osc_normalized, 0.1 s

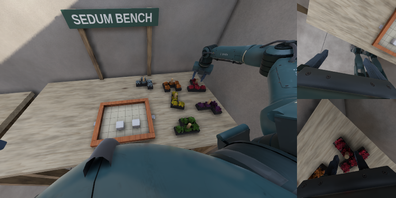R 535 -561 926, 12 -14 -98, -74 -68 0, 48. L 310 361 1095, 0 0 -100, 0 -100 0, 110. Base. Head -20 48. Camera 103 -27 1358, 63 -23 -74, -34 -94 0

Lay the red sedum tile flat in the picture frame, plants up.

[0.000, 0.000, 0.000, 0.000, 0.000, 0.000, 0.13, 0.000, 0.000, 0.000, 0.000, 0.000, 0.000, -1.00, 0.000, 0.000, 0.000, 0.000, 0.000]
